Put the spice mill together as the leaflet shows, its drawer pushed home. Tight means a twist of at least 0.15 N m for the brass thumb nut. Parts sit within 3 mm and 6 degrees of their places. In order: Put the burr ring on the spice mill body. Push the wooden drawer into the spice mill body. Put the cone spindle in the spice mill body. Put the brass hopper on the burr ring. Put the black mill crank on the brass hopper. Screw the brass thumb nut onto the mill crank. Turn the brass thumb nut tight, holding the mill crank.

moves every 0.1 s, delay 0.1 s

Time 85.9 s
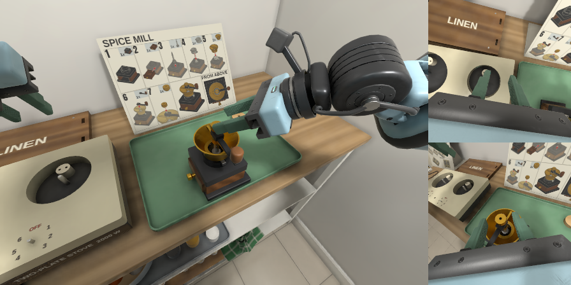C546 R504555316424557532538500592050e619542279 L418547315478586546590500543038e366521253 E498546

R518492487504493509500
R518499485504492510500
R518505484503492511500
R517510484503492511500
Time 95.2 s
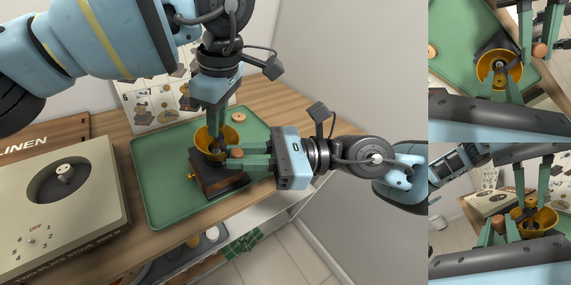C546 R505564299401513507507499600022e630567262 L503562320500600500444500417024e432525296 E498546

L500500500500554499500
L500500500500553500500
L501500500500553500500e500502500
Re501497501 L501500500500554500500e499492498
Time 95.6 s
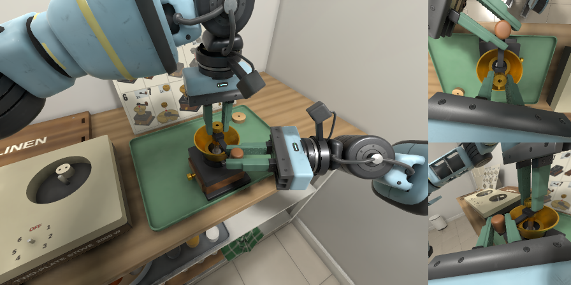C546 R505564299401513507507499600022e630566262 L502562320500600500401500484024e431525296 E498546

L501500500500554499500
L500500500499553499500
L500500500499553499500e499505501
L501500500500542499500
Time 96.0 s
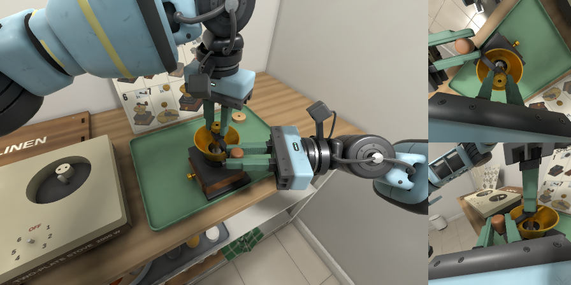C546 R505563299401513507507499600022e630565262 L502562320500600500420500561024e431524295 E498546

L501500500500520499500
hold
hold
L501500500499500499511
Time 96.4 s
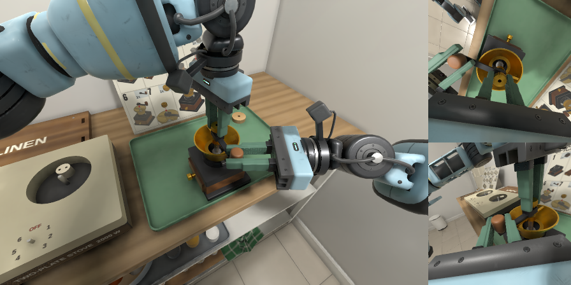C546 R505564299401513507507499600022e630566263 L502562320500600500440499580024e432524296 E498546

hold
L500500500
L499500500500500500500
L499500500500497500500
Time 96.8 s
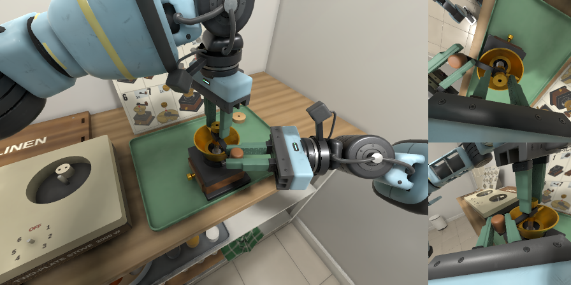C546 R505564299401513507507499600022e630566262 L503562320500600500440501580035e431525296 E498546

L500500500500478500500
L500500500500458500500
L500500500500450501500
L500500500500449501500
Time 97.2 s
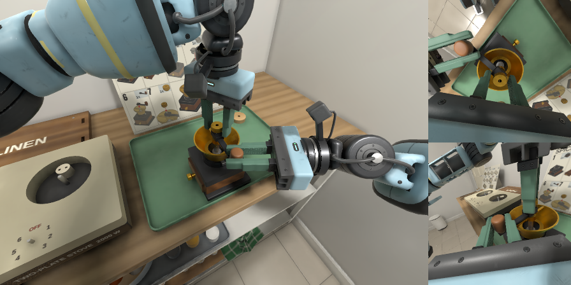C546 R505564299401513507507499600022e630566262 L503562320500600500413500549035e431524296 E498546

L500500500500449500500e499492498
L500500500500448500500
L500500500500448500500
L500500500500448500500
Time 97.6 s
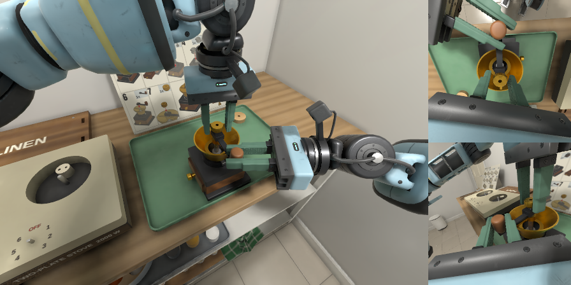C546 R505563299401513507507499600022e630566262 L503562320500600500404500473035e431521295 E498546

L500500500500448500500e499490497
L500500500500449501500
L499500500500449501500
L500500500500448500500
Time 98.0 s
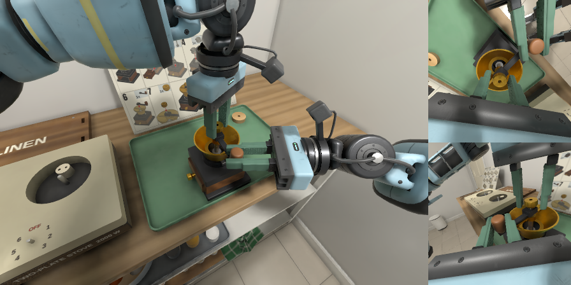C546 R505563299401513507507499600022e630566262 L503562319500600500451500413035e431517294 E498546

L500500500500448500500
L500500500500448500500
L500500500500449500500e500489496
L500500500500449501500
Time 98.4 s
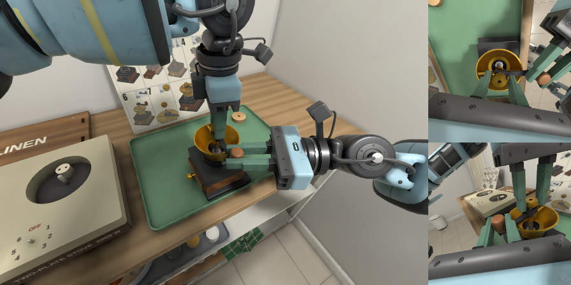C546 R505563299401513507507499600022e630565262 L503562319500600499527499404035e431514293 E498546

L500499500500448501500
L500500500500448500500
L500500500501448500500
L500500500500448501500
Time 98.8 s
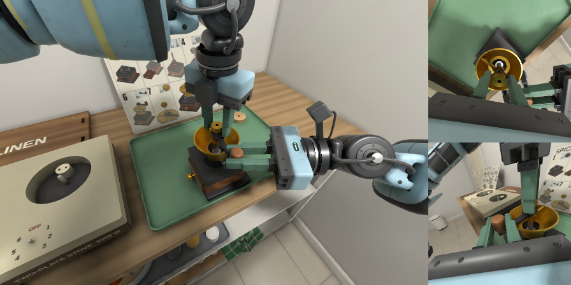C546 R505563299401513507507499600022e630566262 L503562319500600500587499451035e431510291 E498546

L500500500500449501500e503487494
L500500500500449500500
L500500499500448500500
L500500500500448500500
